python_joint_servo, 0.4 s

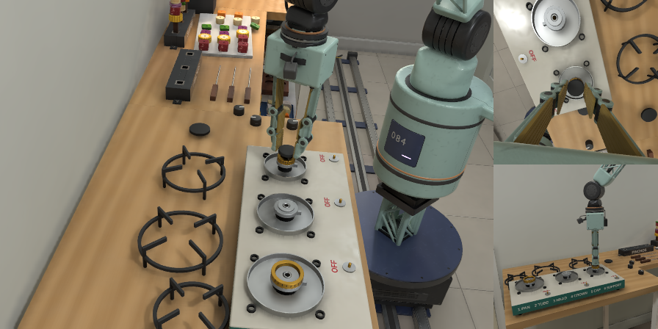R joints -4 27 112 0 41 -19, 709 46 131, 0 0 -100, 38 -92 0, 39. Torso joints 28. Base. Camera 1406 683 743, -54 -60 -59, -77 63 7
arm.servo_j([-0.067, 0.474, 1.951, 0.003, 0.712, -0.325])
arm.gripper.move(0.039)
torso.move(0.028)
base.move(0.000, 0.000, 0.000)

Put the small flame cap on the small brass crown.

arm.servo_j([-0.068, 0.477, 1.954, 0.001, 0.707, -0.323])
arm.gripper.move(0.031)
